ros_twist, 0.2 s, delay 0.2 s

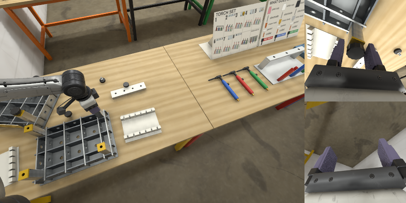R 480 -450 310, 0 0 -100, 0 -100 0, 94. L 379 395 162, 0 0 -100, 54 84 0, 46. Base. Head 23 60. Camera 221 26 710, 46 19 -87, 39 -92 0

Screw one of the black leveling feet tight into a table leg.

right_twist: {linear: {x: 0.000, y: 0.000, z: 0.000}, angular: {x: 0.00, y: 0.00, z: 0.00}}
right_gripper: {position: 0.094}
left_twist: {linear: {x: 0.000, y: 0.000, z: 0.000}, angular: {x: 0.00, y: 0.00, z: 2.05}}
left_gripper: {position: 0.046}
cmd_vel: {linear: {x: 0.000, y: 0.000}, angular: {z: 0.00}}
head: {pan: 0.00, tilt: 0.00}
